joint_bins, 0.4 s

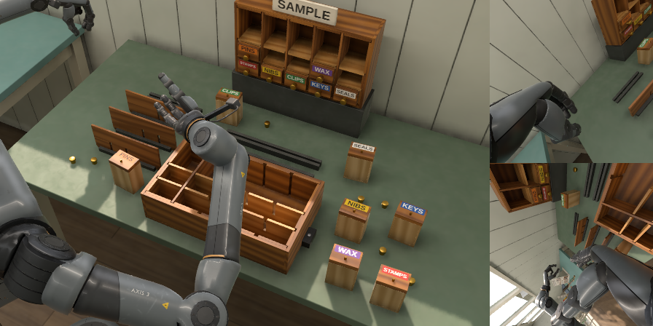R joints 45 51 -35 105 -56 47 -70, 494 55 359, -14 91 39, 27 41 -87, 96, tips 17 -13 122, 29 106 123, 6 107 125, -18 107 121. L joints 132 130 -123 116 80 -66 27, 480 538 265, 0 0 -100, -97 -26 0, 20, tips 17 -29 124, 25 -65 125, 6 -65 124, -13 -40 66. Torso joints 612. Base. Camera 71 -846 1164, 39 55 -73, 81 -58 0

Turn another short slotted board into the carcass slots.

190 106 87 113 65 160 75 255 128 128 128 128 128 128 128 128 128 128 128 128 128 128 128 128 128 128 128 54 128 128 128 128 128 128 128 128 128 128 128 128 128 128 128 128
